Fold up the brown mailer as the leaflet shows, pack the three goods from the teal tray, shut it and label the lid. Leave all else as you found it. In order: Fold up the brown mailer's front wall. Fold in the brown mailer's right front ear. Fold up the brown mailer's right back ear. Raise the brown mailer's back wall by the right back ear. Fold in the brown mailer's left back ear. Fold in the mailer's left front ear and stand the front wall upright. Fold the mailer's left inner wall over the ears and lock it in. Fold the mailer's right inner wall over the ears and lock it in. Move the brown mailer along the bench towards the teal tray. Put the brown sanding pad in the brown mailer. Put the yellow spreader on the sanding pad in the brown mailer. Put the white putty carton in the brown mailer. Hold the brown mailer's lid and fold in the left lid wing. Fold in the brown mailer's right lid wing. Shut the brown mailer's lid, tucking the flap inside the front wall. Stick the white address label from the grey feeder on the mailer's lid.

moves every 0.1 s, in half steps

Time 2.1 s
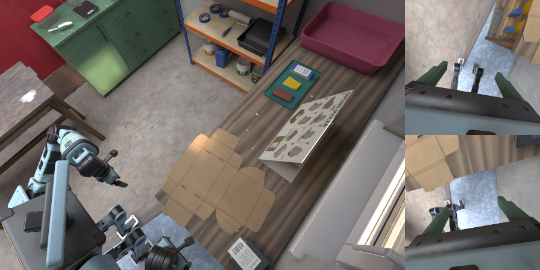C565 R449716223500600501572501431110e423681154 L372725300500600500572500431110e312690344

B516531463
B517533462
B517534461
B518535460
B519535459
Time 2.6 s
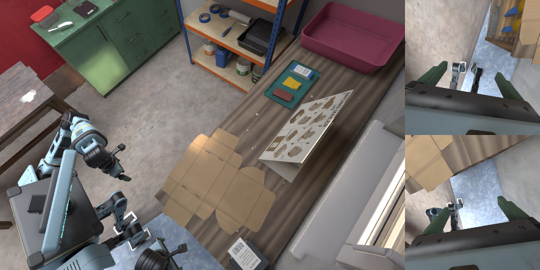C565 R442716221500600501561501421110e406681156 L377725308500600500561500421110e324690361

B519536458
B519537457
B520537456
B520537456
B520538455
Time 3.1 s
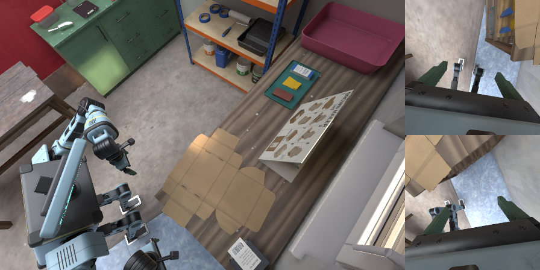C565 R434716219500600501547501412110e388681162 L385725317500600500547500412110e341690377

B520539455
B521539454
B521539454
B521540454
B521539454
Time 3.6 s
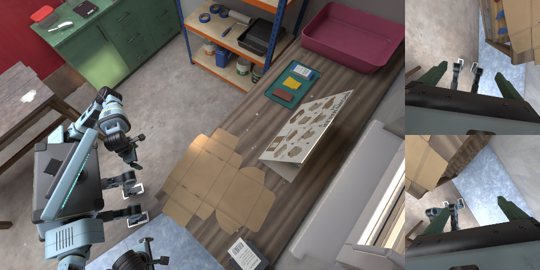C565 R425716219500600501531501405110e370681171 L394725324500600500531500405110e361690391

B521540453
B521539454
B521539454
B521539454
B520539454
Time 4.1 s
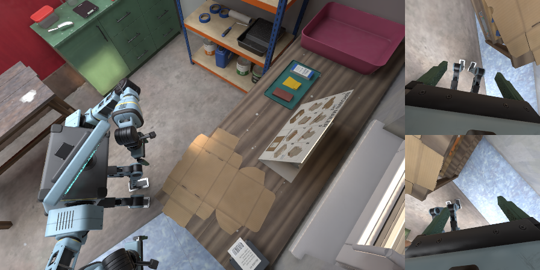C565 R418716221500600501515501401110e353681183 L403725329500600500515500401110e384690401

B520539455
B520538456
B520537457
B519537457
B519536457
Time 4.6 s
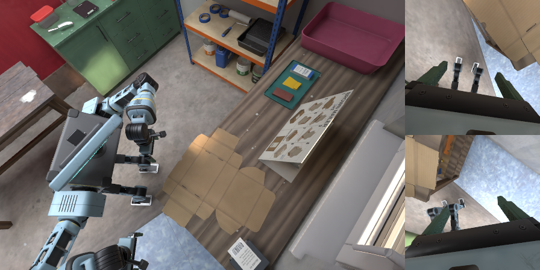C565 R409716224500600501496501400110e340681198 L415725333500600500496500400110e407690407

B519535458
B518535460
B517534461
B517532463
B516531463
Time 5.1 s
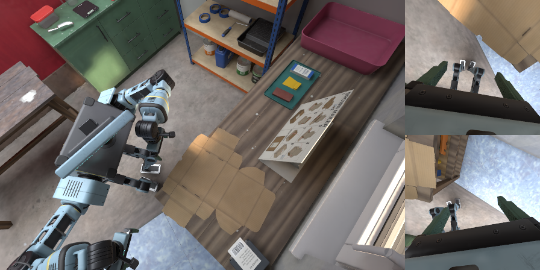C565 R403716227501600501483501402110e330681212 L423725335500600500483500402110e428690409

B515530465
B515530466
B515528468
B514527469
B513525470
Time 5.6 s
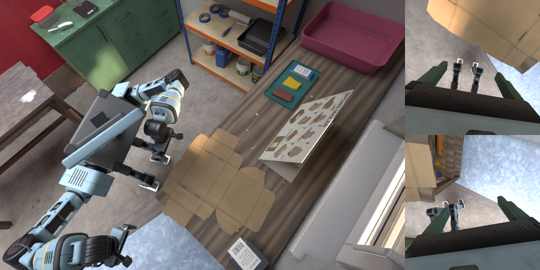C565 R398716231501600501470501405110e324681226 L432725335500600500470500405110e446690409

B512523472
B511522474
B510521476
B510520478
B509518480
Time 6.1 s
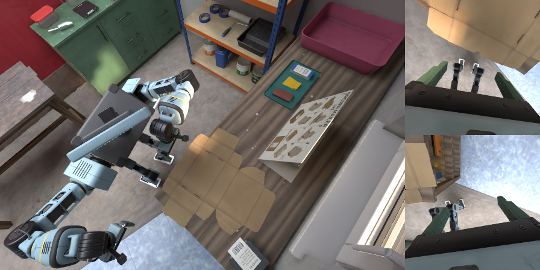C565 R394716235501600500461501408110e320681236 L438725334500600500461500408110e460690406

B508516482
B507514484
B506512485
B505511487
B504509490
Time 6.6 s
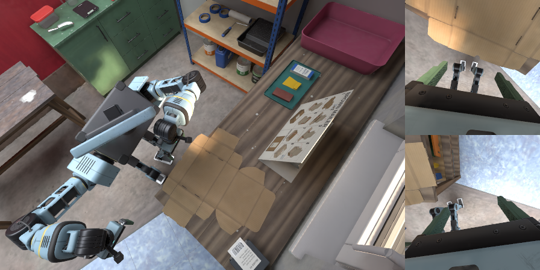C565 R392716237501600501455501411110e318681243 L443725334500600500455500411110e468690404

B504507492
B503505494
B502504495
hold
hold
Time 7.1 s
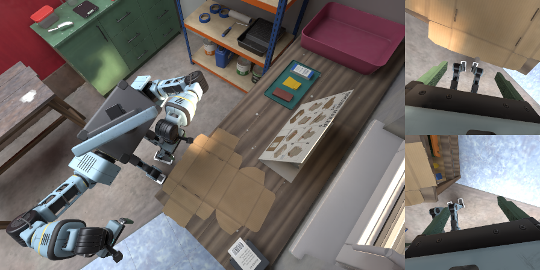C565 R391716238501600500454501411110e317681245 L444725333500600500454500411110e471690403

hold
hold
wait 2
L498500500500500502500
L494500498498498504500
L490502496498496508500
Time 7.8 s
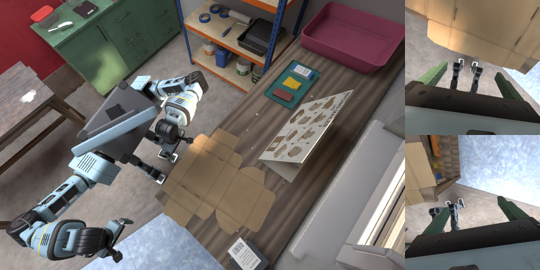C565 R391716237501600500454501411110e317681245 L443725333499600500454499411110e471690403

L484502495496496512500e504504506
L478502493493494516500e504502510
L472500491493492520500e504504508
L468500489493490526500e506510504
L464496487493488530500e508512508
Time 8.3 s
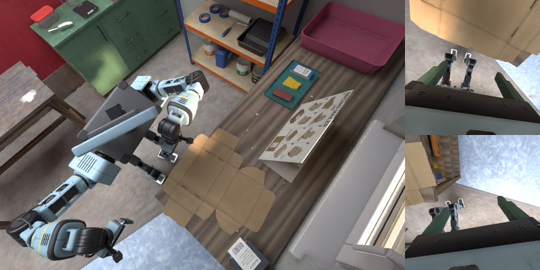C565 R391716237501600500454501411110e317681245 L437725331482598494462487409110e472691405

L458492486493486534500e508512508
L457486484493482538500e509514514
L455478482492480542500e509514516
L455472480492478548500e509514516
L455462478494474552500e511518518
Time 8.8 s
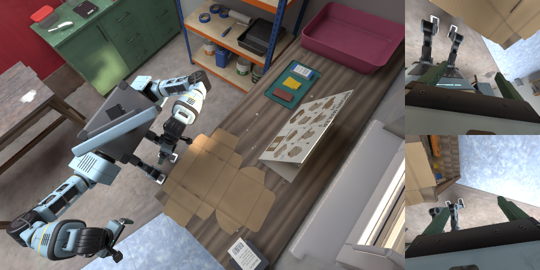C565 R391716237501600501454501411110e317681245 L426722327454587482483472406110e475695408

L459452476496470554500e511520518
L467444473498468558500e511522518
L475434471500466564500e511524518
L487426469503464568500e511524522
L503420466505464570500e511526524
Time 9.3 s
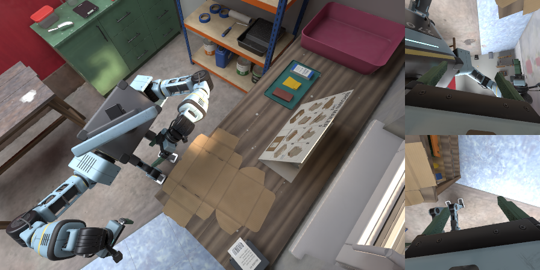C565 R391716237501600501454501411110e317681245 L417704318422546458534476409110e477700414

L519418465509462572500e509524520
L537418463513460577500e509524526
L555420464515460581500e507526528
L573428465517460583500e509530524
L589434465519460583500e507526522
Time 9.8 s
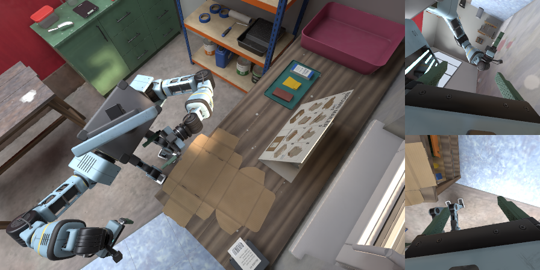C565 R391716238501600500454501411110e317681245 L429682308428495430566526430110e480707420

L599446468519462583500e505522520
L605458470519464583500e503518516
L603472472519466579500
L601484476521466577500
L597502480523468575500
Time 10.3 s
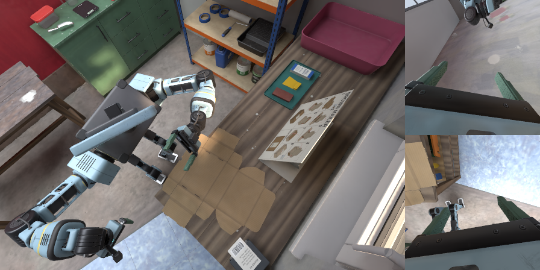C565 R391716238501600500454501411110e317680245 L457673300472471408542582462110e481712424

L587518485525472573500e502508504
L580534489529472573500e502508502
L570550495533474571500e502510504
L558564500535478573500e500504498
L548578506537478577500e500502498
